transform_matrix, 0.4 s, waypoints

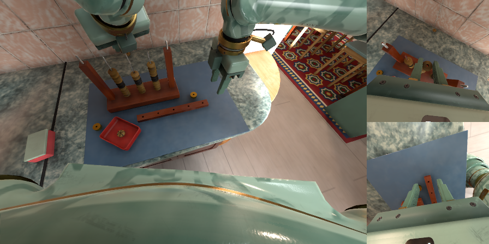R 438 -87 122, -1 1 -100, -95 -32 1, 46. L 458 186 229, 55 39 -74, 58 -81 0, 25. Base. Camera 146 4 427, 44 3 -90, 7 -100 0
right matrix: 0.321 -0.947 -0.009 0.438 -0.947 -0.321 0.008 -0.087 -0.010 0.007 -1.000 0.122; gripper: 0.046
left matrix: 0.599 0.583 0.549 0.458 0.434 -0.812 0.390 0.186 0.673 0.005 -0.739 0.229; gripper: 0.025
base: 0.000 0.000 0.000

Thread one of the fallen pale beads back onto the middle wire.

right matrix: 0.321 -0.947 -0.009 0.438 -0.947 -0.321 0.007 -0.087 -0.010 0.006 -1.000 0.122
left matrix: 0.600 0.583 0.548 0.458 0.433 -0.812 0.390 0.188 0.673 0.004 -0.740 0.208; gripper: 0.019
